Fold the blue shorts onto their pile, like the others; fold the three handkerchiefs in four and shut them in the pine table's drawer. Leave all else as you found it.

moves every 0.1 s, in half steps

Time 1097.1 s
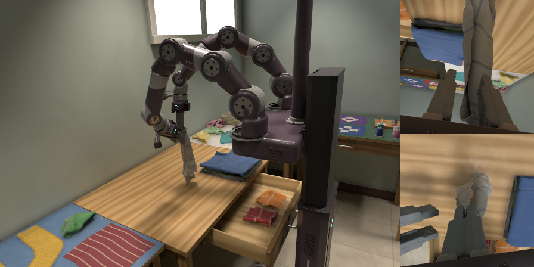C519 R469597555491600501533502595002e530498548 L469608537539571558418499557030e478508489

L516480510
L517482512
L517484512
L517488512
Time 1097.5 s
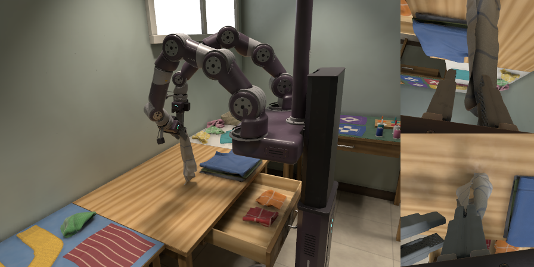C519 R469597555491600501533502595002e530499548 L472605539539571558418499557030e481504490

L514490511
L511492508
L508496507
hold
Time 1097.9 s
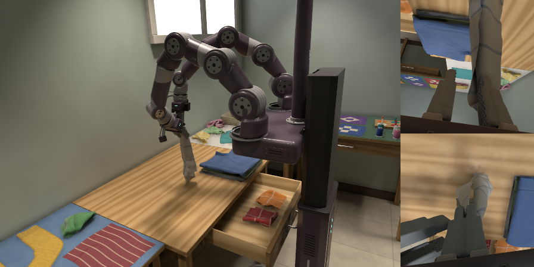C519 R469597555491600501533502595002e530499548 L474604541539571558418499557030e483503491

L503498501
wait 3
L506498499
L511500499
L511504504
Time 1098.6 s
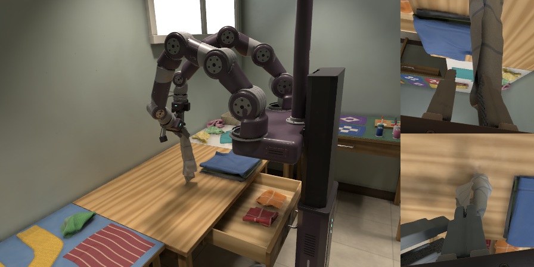C519 R469597555491600501533502595002e530499548 L475604541539571558418499557030e483503491

L511508508
L512512510
L511512513
L510512511
